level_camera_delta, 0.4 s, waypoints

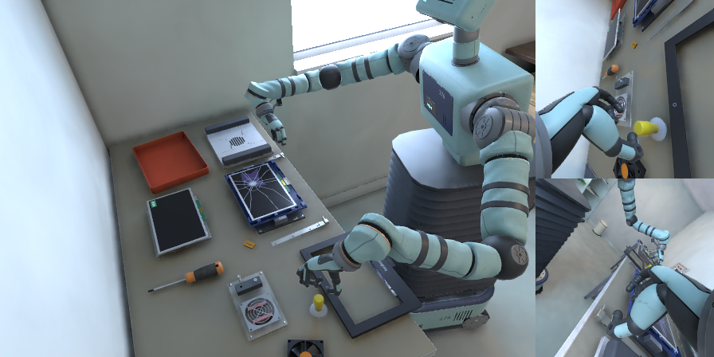R -18 745 1082, 12 96 -26, 39 -29 -88, 23, tips 14 15 90, 13 64 92, 5 36 62. L 51 728 477, -12 95 -28, 92 0 -39, 24, tips 13 -14 91, 14 -65 92, 5 -36 62. Base. Camera 797, -5 64 77, 100 8 0

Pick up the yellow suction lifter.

R499500500t501499500i501500500m500500500 L503500497499500500499t500500500i500500500m500500500 B500500500
